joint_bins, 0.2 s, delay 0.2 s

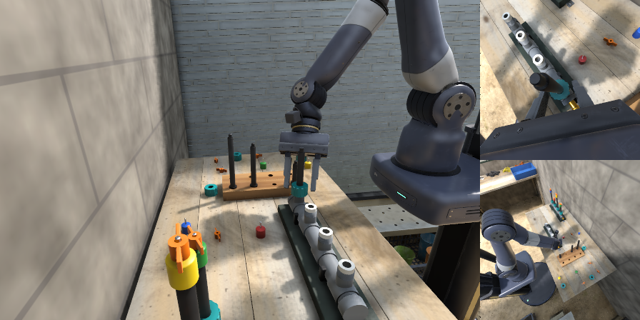R joints 3 32 112 58 38 62, 448 100 98, 22 52 -83, 92 -38 0, 49. Torso joints 514. Base. Camera 628 636 401, -7 -92 -39, -99 10 -4

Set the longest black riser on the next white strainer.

139 110 127 108 146 144 70 128 128 128 128
